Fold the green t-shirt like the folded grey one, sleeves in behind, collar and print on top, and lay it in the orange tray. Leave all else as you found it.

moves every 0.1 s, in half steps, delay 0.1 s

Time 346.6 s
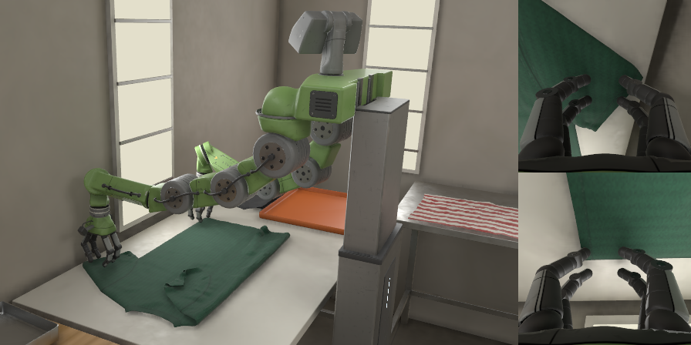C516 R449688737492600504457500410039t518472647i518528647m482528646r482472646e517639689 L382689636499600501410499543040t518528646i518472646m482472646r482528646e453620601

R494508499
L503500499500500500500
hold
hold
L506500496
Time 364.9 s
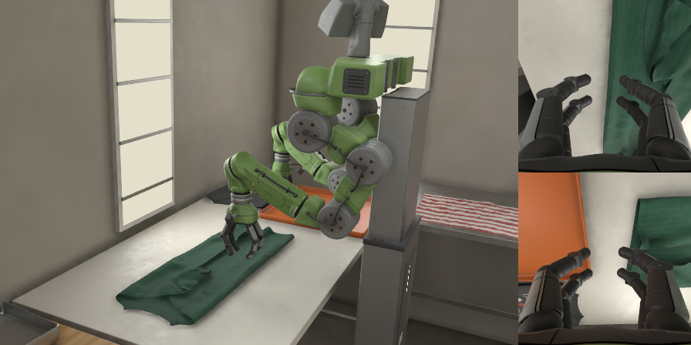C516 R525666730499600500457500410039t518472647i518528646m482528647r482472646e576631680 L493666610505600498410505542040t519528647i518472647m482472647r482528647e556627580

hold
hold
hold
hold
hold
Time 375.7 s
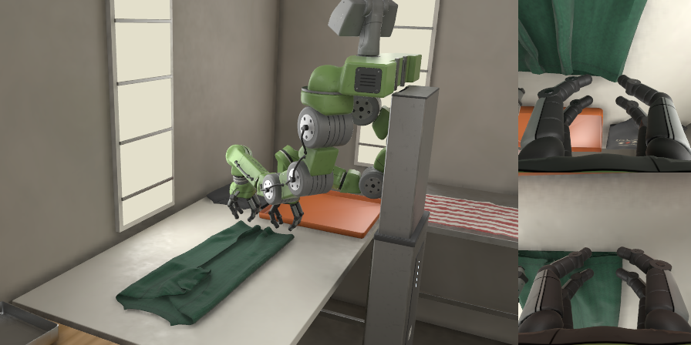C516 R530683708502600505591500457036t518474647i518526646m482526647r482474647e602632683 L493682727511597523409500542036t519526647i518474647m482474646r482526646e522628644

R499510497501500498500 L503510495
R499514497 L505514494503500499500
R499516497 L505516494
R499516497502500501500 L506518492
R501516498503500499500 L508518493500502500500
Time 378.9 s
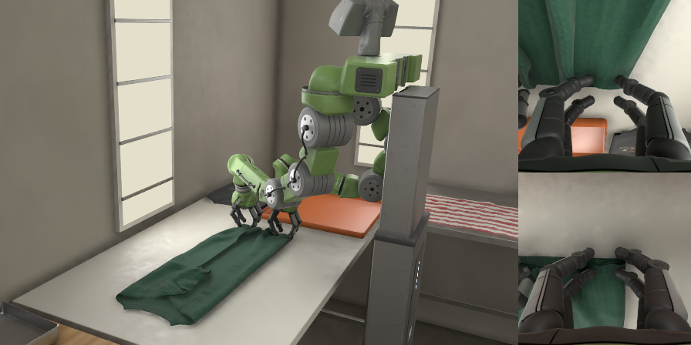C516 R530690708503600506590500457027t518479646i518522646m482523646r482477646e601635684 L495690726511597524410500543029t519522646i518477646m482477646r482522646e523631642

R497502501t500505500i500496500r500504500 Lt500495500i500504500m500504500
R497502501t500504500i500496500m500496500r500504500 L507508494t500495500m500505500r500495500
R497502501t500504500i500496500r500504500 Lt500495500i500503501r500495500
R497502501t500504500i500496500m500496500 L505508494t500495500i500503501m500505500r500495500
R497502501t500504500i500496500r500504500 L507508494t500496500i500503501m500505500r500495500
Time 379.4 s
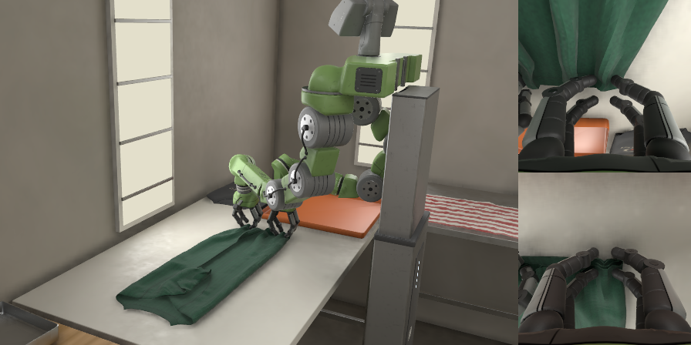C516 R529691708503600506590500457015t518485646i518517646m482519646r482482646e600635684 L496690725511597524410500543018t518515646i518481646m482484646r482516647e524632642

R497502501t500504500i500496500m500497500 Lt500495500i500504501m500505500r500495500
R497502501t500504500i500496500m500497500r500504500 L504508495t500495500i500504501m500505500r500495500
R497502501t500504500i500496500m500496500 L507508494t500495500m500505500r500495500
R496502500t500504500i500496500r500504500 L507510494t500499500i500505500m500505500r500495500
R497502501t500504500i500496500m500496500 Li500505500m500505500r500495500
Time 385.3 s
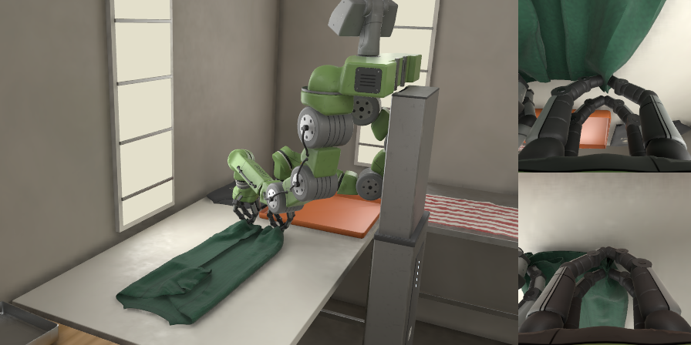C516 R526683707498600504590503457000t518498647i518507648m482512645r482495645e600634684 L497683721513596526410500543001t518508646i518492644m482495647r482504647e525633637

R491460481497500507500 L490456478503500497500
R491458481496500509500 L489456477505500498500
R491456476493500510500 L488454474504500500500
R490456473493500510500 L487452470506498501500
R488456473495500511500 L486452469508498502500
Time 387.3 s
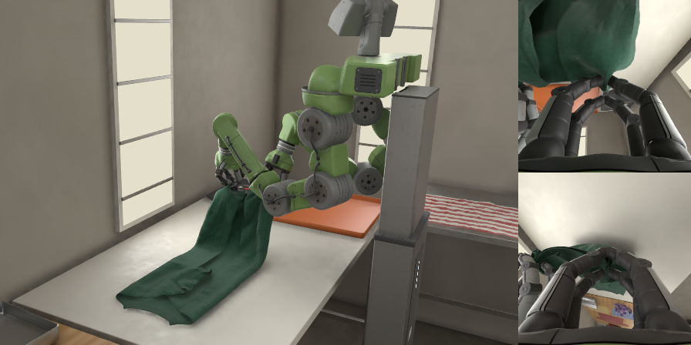C516 R511643680464592486584525451000t518498647i518507648m482512645r482495645e596630687 L481640693508589546408489537001t518509646i518492644m482495647r482504647e523627620

R498488490 L498488490
hold
hold
hold
hold
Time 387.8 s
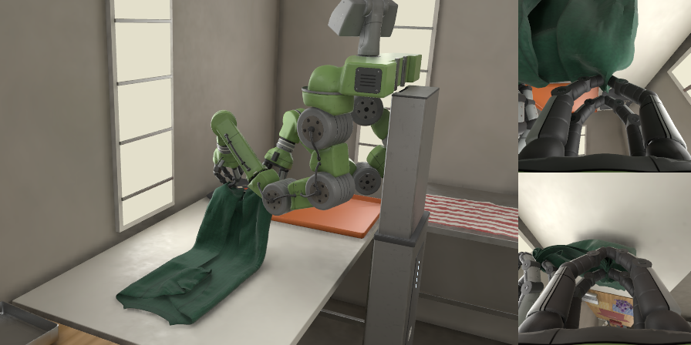C516 R510641678462591485583526451000t518498647i518507648m482512645r482495645e595630687 L480637691507588546408489536001t518509646i518492644m482495647r482504647e522626619

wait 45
B500501500
B500508500
B501518500
L499498493502500501500 B502530500
R497498488500500500500 B502541499
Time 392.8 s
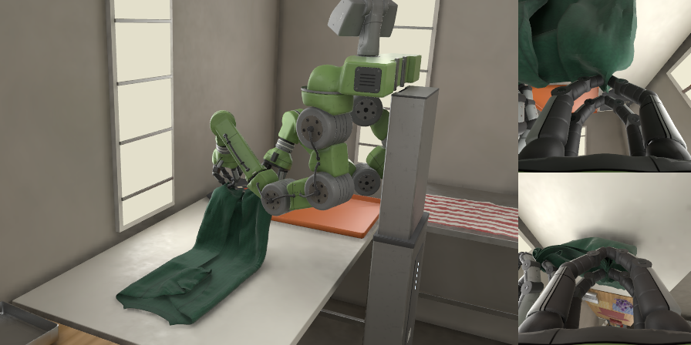C516 R509641675462591484583526451000t518498647i518507648m482512645r482495645e593630684 L479638688507589546408488536001t518509646i518492644m482495647r482504647e521626616

L496500489 B503550499
B503557499
B503561500
R502500501 B503563499
B503562499
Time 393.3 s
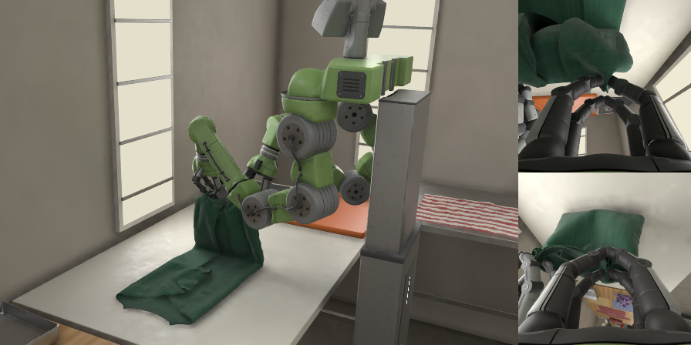C516 R495641649462591484583526451000t518498647i518507648m482512645r482495645e581631661 L464638661507588547408488536001t518508646i518492644m482495647r482504647e508627593

B503560499
B503555500
B503548500
B502540500
B501530499
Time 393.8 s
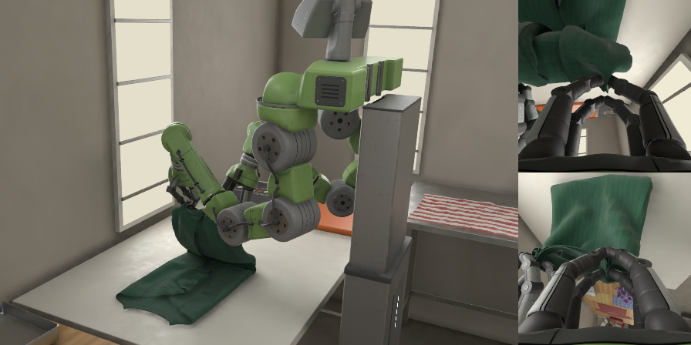C516 R481641622462591485583526451000t518498647i518507648m482512645r482495645e567631634 L450638635507588547408488537001t518508646i518492644m482495647r482504647e494627566

B501519500
hold
hold
hold
hold
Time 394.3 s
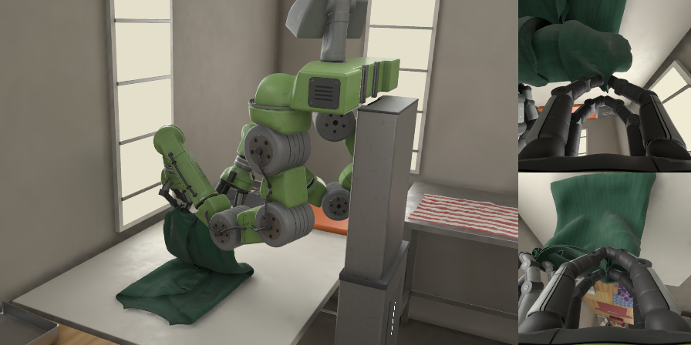C516 R478641617462591484583526451000t518498647i518507648m482512645r482495645e563631626 L448638630507588547408488537001t518508646i518492644m482495647r482504647e490627559

hold
hold
hold
hold
hold
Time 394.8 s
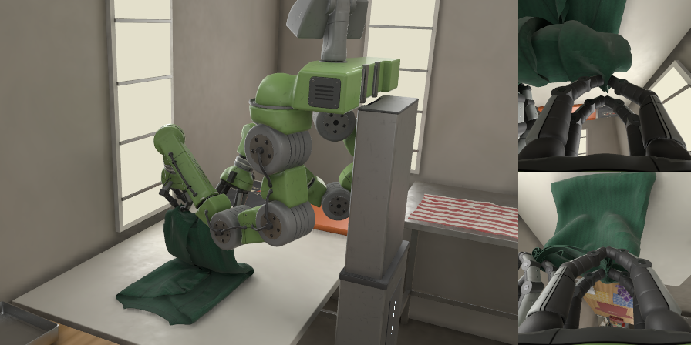C516 R478641617462591484583526451000t518498647i518507648m482512645r482495645e563631626 L448638630507588547408488537001t518508646i518492644m482495647r482504647e490627559

hold
hold
hold
hold
hold
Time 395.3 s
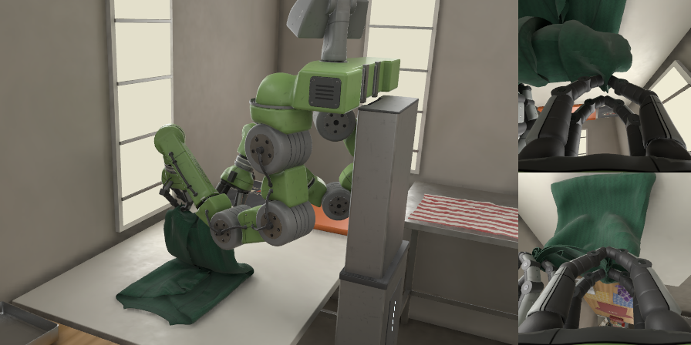C516 R478641618462591484583526451000t518498647i518507648m482512645r482495645e563631626 L448638631507588547408488537001t518508646i518492644m482495647r482504647e490627559

hold
hold
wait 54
R497504492 L498504490
R494510484 L494510484
R490514478 L490514478
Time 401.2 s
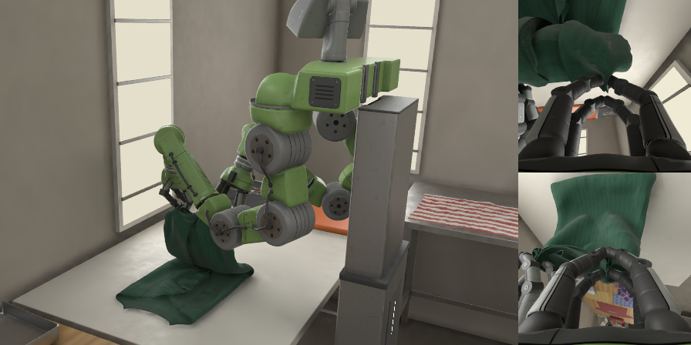C516 R478641617462591484583526450000t518498647i518507648m482512645r482495645e562631626 L447638630507588547408488537001t518509646i518492644m482495647r482504647e490627558

R489516475498500499500 L489516475498500499500
R488518473 L488518474
R487520472498498499500 L487520472498502499500
R486522469 L486522469
R485524467 L485524467498500499500
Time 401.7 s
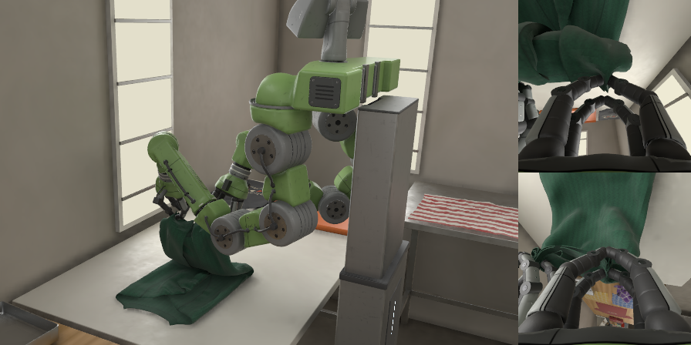C516 R474646611463591483583525451000t518498647i518507648m482512645r482495645e559634627 L444643624508588546408489537001t518508646i518492644m482495647r482504647e490628555

R483526466500500500500 L483526466
R483528466499500497500 L483530466497500501500
R484530464499498497500 L482532463497502501500
R483530461498498499500 L483532461498502499500
R481532460498498499500 L481532460497502497500
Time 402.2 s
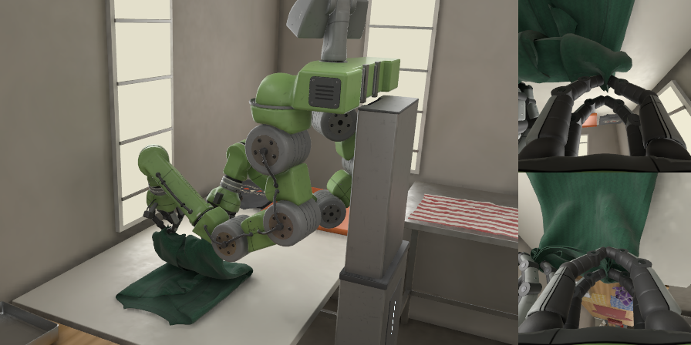C516 R469653602465592483584523451000t518498647i518507648m482512645r482495645e555637626 L439650615509589544408490538001t518508646i518492644m482495647r482504647e491631551

R479532460499498497500 L479534460
R479534460499498497500 L479536460496500498500
R481536460497500497500 L480538458496502498500
R481538460497500497500 L481538460496502498500
R481536460499498497500 L481538460497502497500
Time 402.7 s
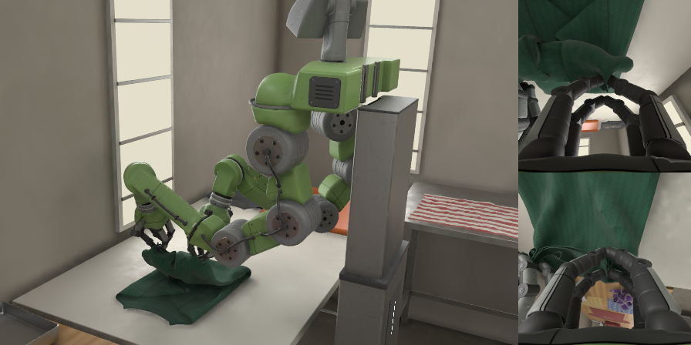C516 R464663591468593481586520452000t518498647i518507648m482512645r482495645e549640624 L434660604512590542408493540001t518508646i518492644m482495647r482504647e491632548

R482536463499498497500 L482538463497502497500
R483534466499498497500 L481536465496502498500
R485534467499498497500 L485536467496502500500
R486532469499500497500 L486534469496500500500
R487530472497500497500 L487532472496500498500
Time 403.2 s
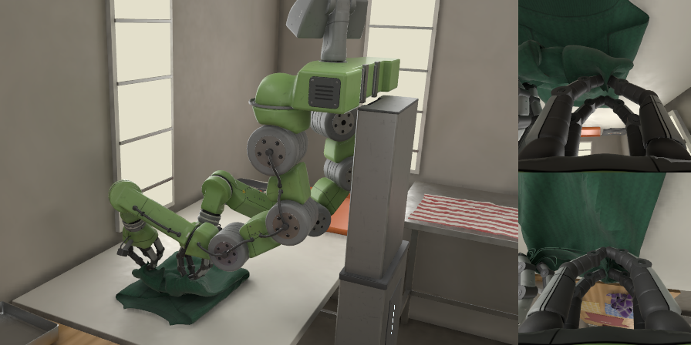C516 R459673581472594481587517454000t518498647i518507648m482512645r482495645e543642621 L428670594515590540409497542001t518508646i518492644m482495647r482504647e490634545

R488528473497498497500 L488532473496500498500
R489526475499498497500 L490530478496500500500
R490524478 L492528479
R491522481501500498500 L491524481497502501500
R493520481499500497500 L492522483
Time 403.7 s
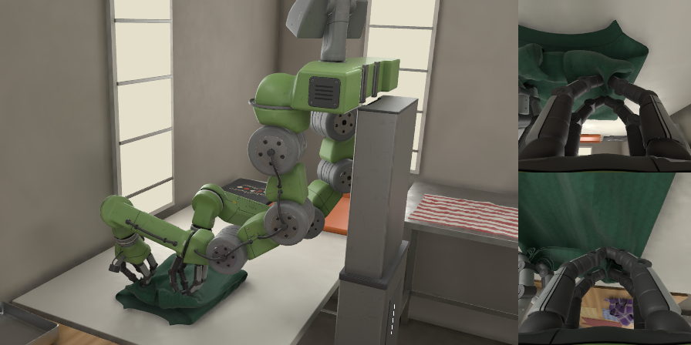C516 R455681574475595480588514454000t518498647i518507648m482512645r482495645e538643618 L425679588516591537409499542001t518508646i518492644m482495647r482504647e488635544

R496518485 L493520486498500499500
R494514489498500499500 L497516488498500499500
R498508495 L499510493
R501502498
hold
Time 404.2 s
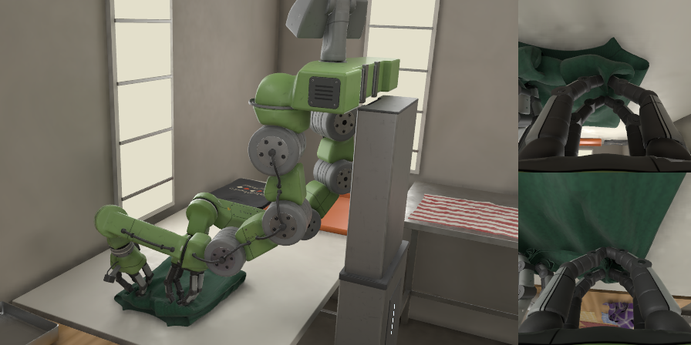C516 R453685571477595479588512454000t518498647i518507648m482512645r482495645e535643616 L423684584517592536410500543001t518508646i518492644m482495647r482504647e487636544

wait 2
R502498501
R503498503
L504498502
R503498503
hold
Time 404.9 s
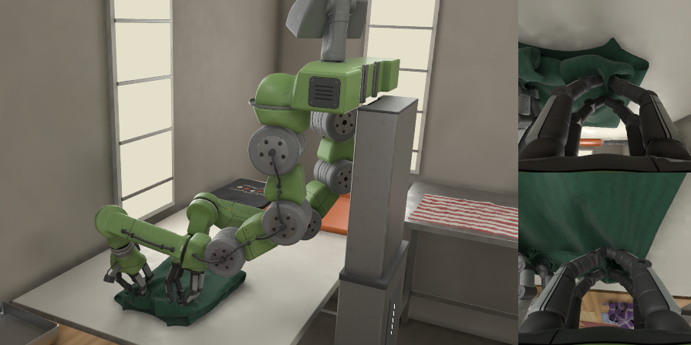C516 R453685571476595479588512454000t518498647i518507648m482512645r482495645e536643617 L423684584517592536410500543001t518508646i518492644m482495647r482504647e487636544

L502498501
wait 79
R505492504 L505490504
R507484508501500503500 L507480510
R510478511 L509472513501500503500
R511476514501500503500 L510470516
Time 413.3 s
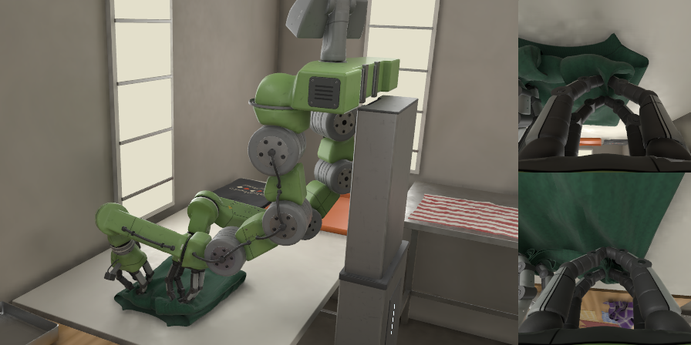C516 R454684572476595479588512454000t518498647i518507648m482512645r482495645e536643617 L423682585517592536409500542001t518508646i518492644m482495647r482504647e487635544

R511470518500500504500 L511466518502498501500
R514470522 L512464521502498501500
R517466525501502503500 L515460525
R518462528500502504500 L518458528502500501500
R519458531500502504500 L521454532503500503500
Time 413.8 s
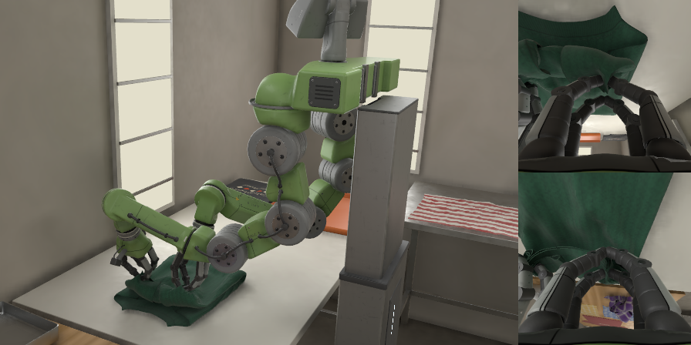C516 R457676577473594480587515454000t518498647i518507648m482512645r482495645e540642619 L426673590515592537409498542001t518508646i518492644m482495647r482504647e489634545

R523456537503502503500 L523452537503498503500
R525454542503500503500 L525450542504498502500
R527452547503500503500 L527448547504498502500
R528450550503502503500 L528450550504498502500
R528450550 L529450553503498503500
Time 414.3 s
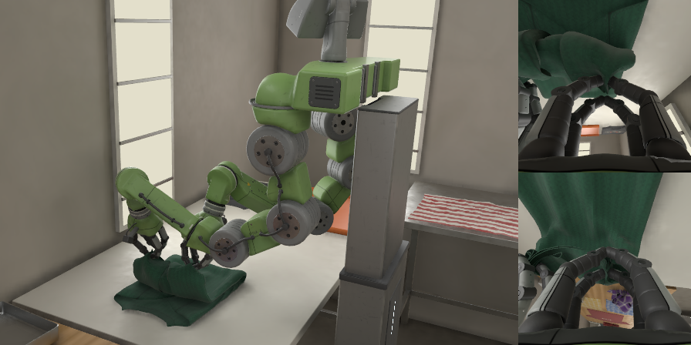C516 R462664587469593481586519453000t518498647i518507648m482512645r482495645e546641623 L432661600512591540409495540001t518508646i518492644m482495647r482504647e490632547

R528452550501502503500 L528452550503500503500
R527454547503502503500 L527454547504500502500
R526458545 L526458545504498502500
R525462542503500503500 L525458542505498503500
R524464539 L524462539
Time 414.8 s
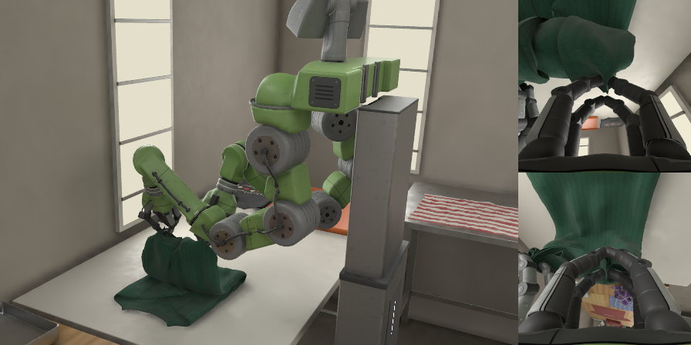C516 R469652600466592483585522452000t518498647i518507648m482512645r482495645e552637626 L438649613509590542408492539001t518508646i518492644m482495647r482504647e490629552

R523466537503502503500 L523466537504498502500
R519470535 L520470533
R519474531 L519472531503500503500
R516476527502502501500 L516474527
R514480522 L514480522502498501500
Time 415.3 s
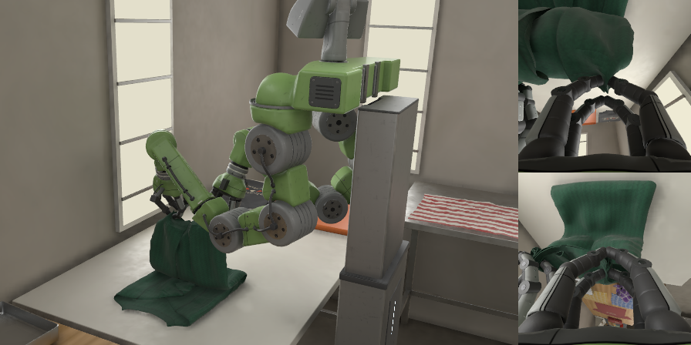C516 R474644610464592484584525452000t518498647i518507648m482512645r482495645e557633627 L443640623507589544408489537001t518508646i518492644m482495647r482504647e489627556

R509488513 L509488513
L505494503502500501500
hold
hold
hold
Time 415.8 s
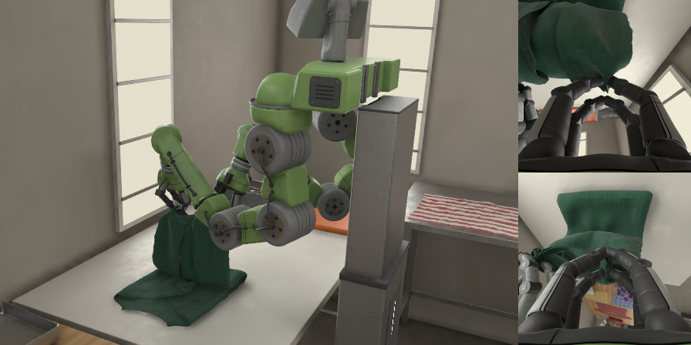C516 R476641614463592485584526451000t518498647i518507648m482512645r482495645e559631627 L445637627506589545408487537001t518508646i518492644m482495647r482504647e489626558

hold
hold
R502500496 L501500498
hold
R501498498
hold
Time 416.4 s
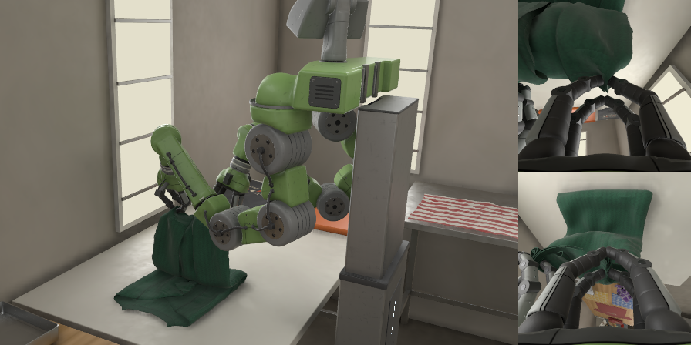C516 R475641613463592485584526451000t518498647i518507648m482512645r482495645e559631627 L445638626506589545408488537001t518508646i518492644m482495647r482504647e489626558

hold
hold
R503492499e504490500 L503492499e503488499
R503478499e504476500 L503478499e500474500
R503462499e504462500 L501460498e500458500
R501450498e500452500 L501448498e500450500
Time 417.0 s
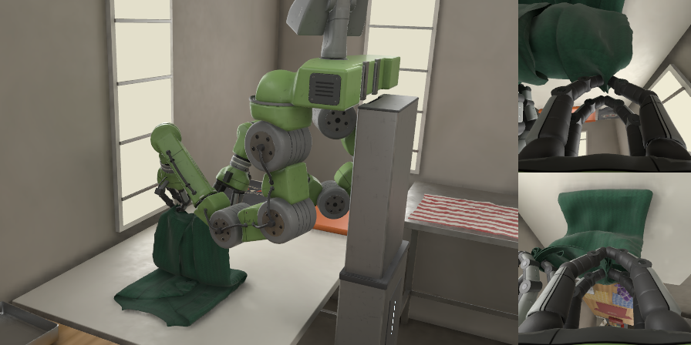C516 R475639613463592485584526451000t518498647i518507648m482512645r482495645e559629627 L445636626506589545408488537001t518508646i518492644m482495647r482504647e490624557

R501442498e498446499 L501442498e499444502
R503442499e498448499 L503442499e497446503
R503446499e500450500 L503446499e499448502
R501456498e502456501 L503454499e500454500
R501470498e504468500 L503470499e503464499
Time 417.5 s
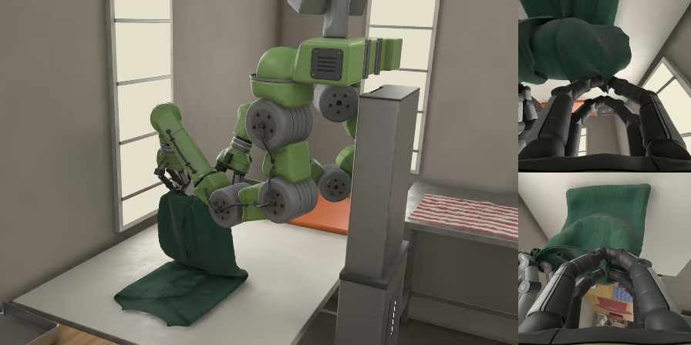C516 R475625613463592485584526451000t518498647i518507648m482512645r482495645e559615627 L445621626506589545408487537001t518508646i518492644m482495647r482504647e489610558

R503486499 Le502482496
L501496498
hold
hold
hold
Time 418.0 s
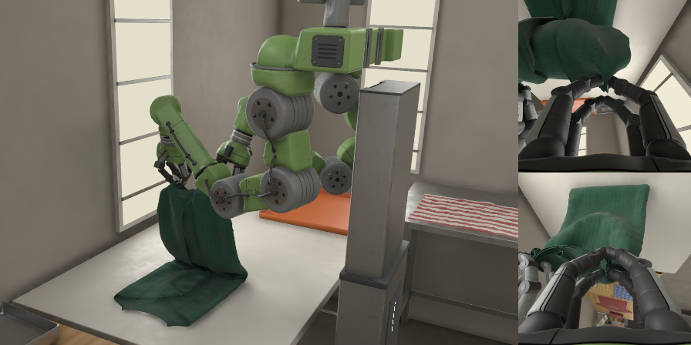C516 R475621613463592485584526451000t518498647i518507648m482512645r482495645e559611627 L445618626506589545408488537001t518508646i518492644m482495647r482504647e490605557

hold
hold
hold
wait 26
R507496508 L507496508
R511492518502500501500 L514494517
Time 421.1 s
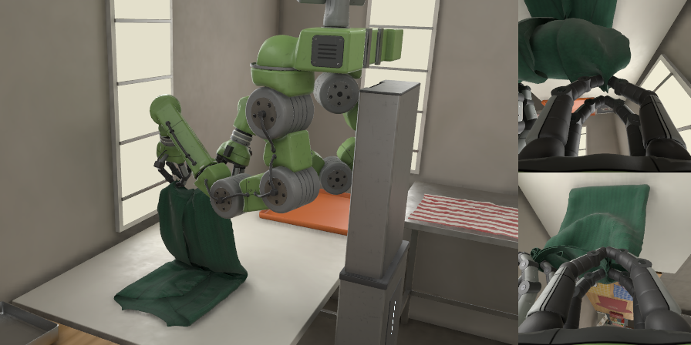C516 R475621613463592485584526451000t518498647i518507648m482512645r482495645e559611627 L445618626506589545408488537001t518508646i518492644m482495647r482504647e490605557

R515490525 L517494525
R519492531503500499500 L520494529
R520492533 L520492533
R521494536503500497500 L522494534
R523496537 L523496537
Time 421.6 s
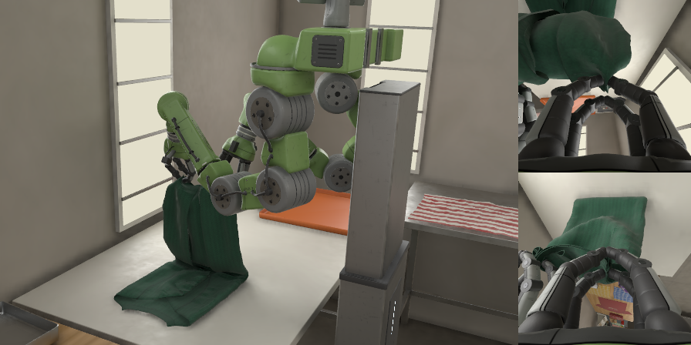C516 R480619621464592486584526452000t518498647i518507648m482512645r482495645e563609626 L449616634506589545408488537001t518508646i518492644m482495647r482504647e490605561

R525498538503498497500 L525496538
R524498539503498497500 L525498540
R525500542505500498500 L526500543
R527508546506500496500 L527508546
R527514546506500496500e510500487 L527514546e502502514
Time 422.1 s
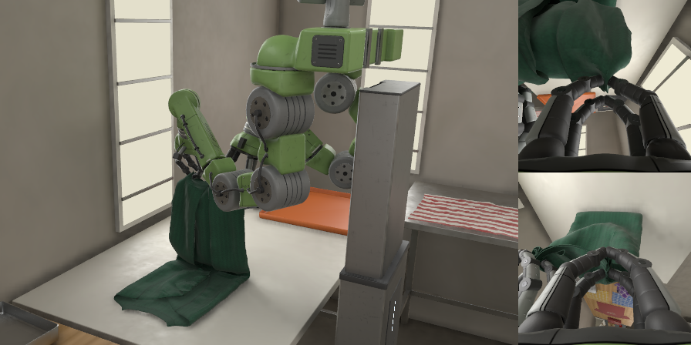C516 R486619632466593489585526454000t518498647i518507648m482512645r482495645e567605624 L455616645506589545408488537001t518508646i518492644m482495647r482504647e490605567

R525520540507500494500 L525522540
R519524531507500494500 L521526532
R511528518 L512528517500500500500
R504532506503500497500 L505530504
R501532498503500497500 L503532499
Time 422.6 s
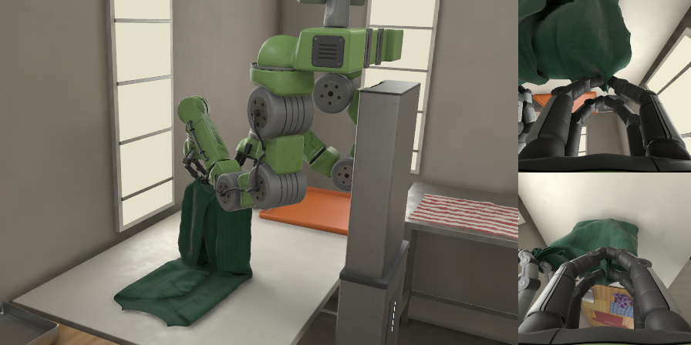C516 R490626641470595493586524455000t518498647i518507648m482512645r482495645e570606621 L460623654506589544408488537001t518508646i518492644m482495647r482504647e492607571

R502534496502500496500 L502534496501500498500
R502534496 L502534496
R502530496501500498500 L501530498500502500500
R501516498 L501518498
hold
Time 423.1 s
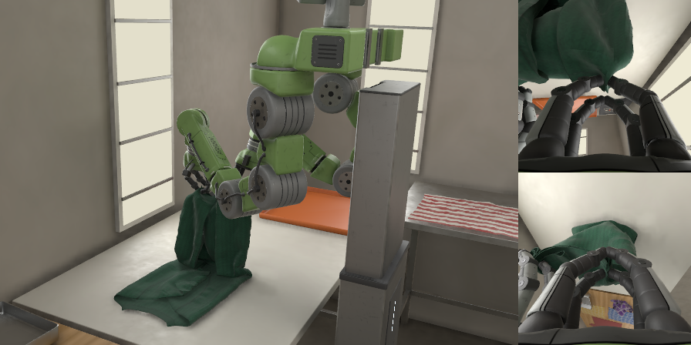C516 R490634641472596494587522455000t518498647i518507648m482512645r482495645e571611621 L460632654507589544408489538001t518508646i518492644m482495647r482504647e493611569

R503500499
hold
hold
hold
hold
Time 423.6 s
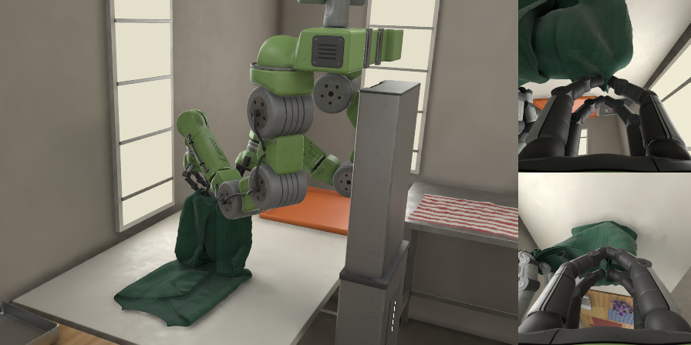C516 R490635641472596494587522455000t518498647i518507648m482512645r482495645e571611620 L460632654507589544408489538001t518508646i518492644m482495647r482504647e493611569

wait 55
R507502510503500497500 L508502510
R514504522507500494500 L515506525498500499500
R520506529508500493500 L519508531
R517506530509500491500 L519510531
R518508528509500489500 L519510531500500500500
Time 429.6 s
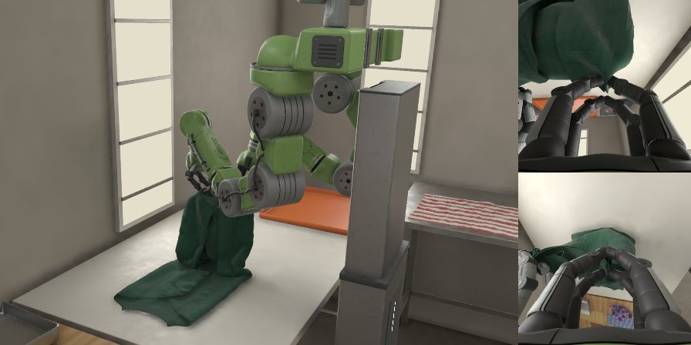C516 R493636645475597497587521456000t518498647i518507648m482512645r482495645e571610620 L462633659508590543408490538001t518508646i518492644m482495647r482504647e493610572

R515506525510500487500 L518508528498500499500e501502522
R512506521512500488500 L516508523
R510506516513500486500 L512506517497500501500
R507504508512500488500 L507504510
R503500499511500490500 L504502502
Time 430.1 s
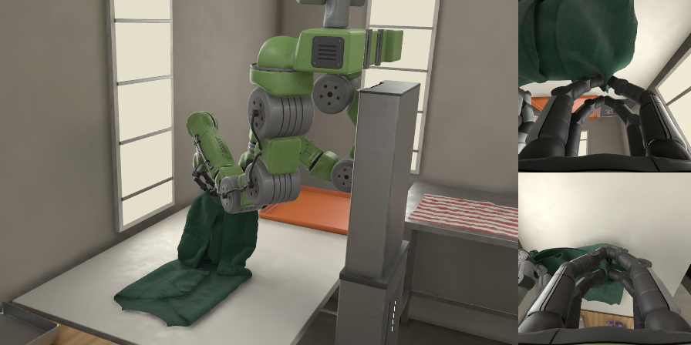C516 R496638653486599506589515458000t518498647i518507648m482512645r482495645e570607620 L466636666508591542408491538001t518508646i518492644m482495647r482504647e493610577

R495500487 L497500488
R489500475500500500500 L489498475
R484498464 L482498463503500499500
R479498455498500504500 L479498455
R478500452497500503500 L478500452
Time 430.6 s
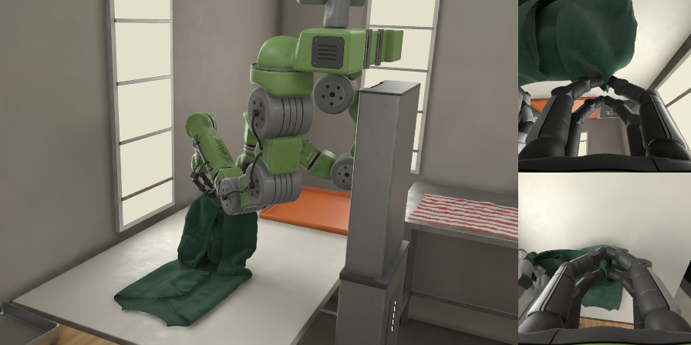C516 R495638649490599511590513458000t518498647i518507648m482512645r482495645e569606623 L465637662508590542408491538001t518508646i518492644m482495647r482504647e493611574

R479500455497500503500 L479500455501500498500
R480500458496500505500 L478502457
R481504460496500505500 L479500460
R483504461497500503500 L481504460
R483506461497500503500 L481504460500502500500
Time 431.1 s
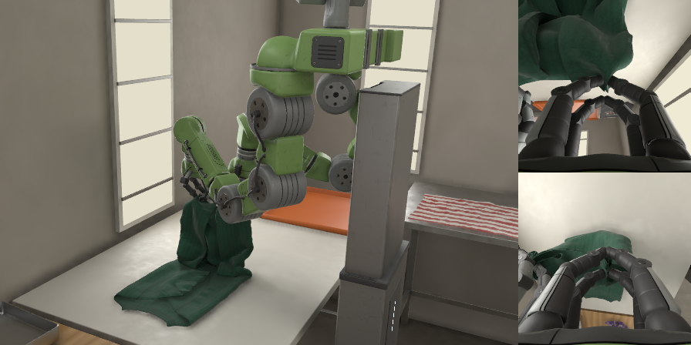C516 R489639638487599508590515458000t518498647i518507648m482512645r482495645e566608625 L459637651509590543408491538001t518508646i518492644m482495647r482504647e493613567

R482506463495500502500 L481506460501502498500
R481506465496500505500 L482506463
R483508466497500503500 L483508466
R485508467497500503500 L484506468
R486506469497500503500 L486508469
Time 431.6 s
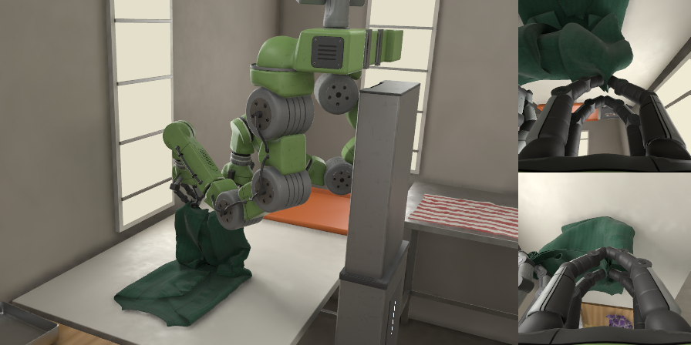C516 R483641629485599505589515457000t518498647i518507648m482512645r482495645e563611627 L453639642510590543408492539001t518508646i518492644m482495647r482504647e493615562

R487506472497500503500 L487506472
R489506475 L488506474
R490504478 L490504478
R495502487499500502500 L495502487501500498500
R500500496
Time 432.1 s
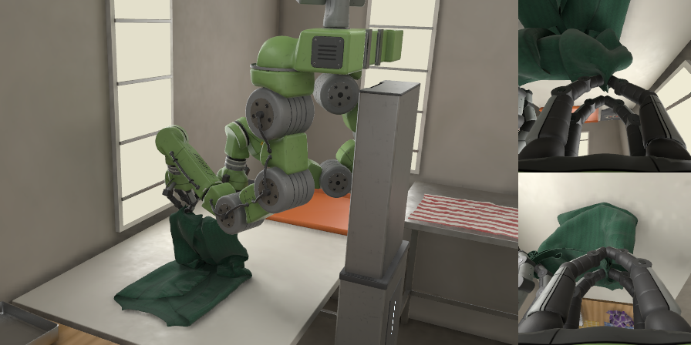C516 R480643622484599503589515457000t518498647i518507648m482512645r482495645e559613627 L450641635510590543408492539001t518508646i518492644m482495647r482504647e493616558

hold
L503498499
hold
hold
hold
